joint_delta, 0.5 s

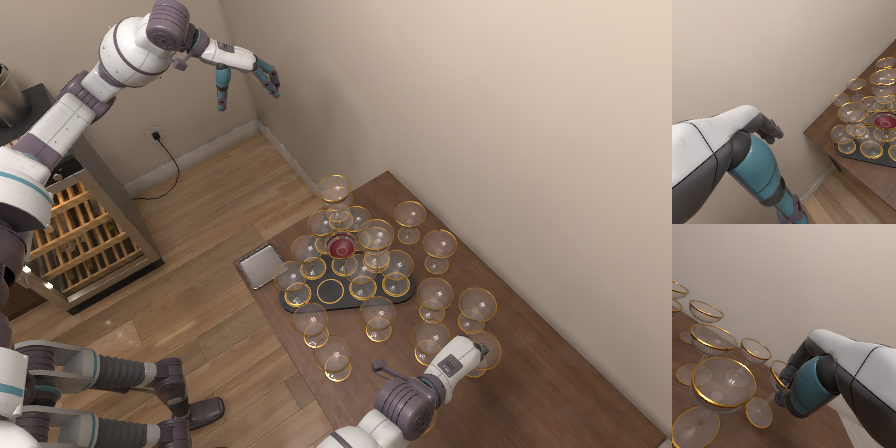R joints 71 48 -57 85 -135 28 -157, 913 -275 120, 42 14 -90, 85 29 44, 0, tips 22 45 152, 28 65 153, 6 64 154. L joints 62 71 -13 118 70 -91 31, 620 445 406, 0 0 -100, -100 0 0, 119, tips 21 13 152, 30 -130 154, 6 -130 154. Torso joints 495. Camera 645 -530 1123, 8 58 -81, 95 -29 -11

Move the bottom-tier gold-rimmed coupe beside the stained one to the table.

R491488499498459511508501t501524491i500486494m501489494
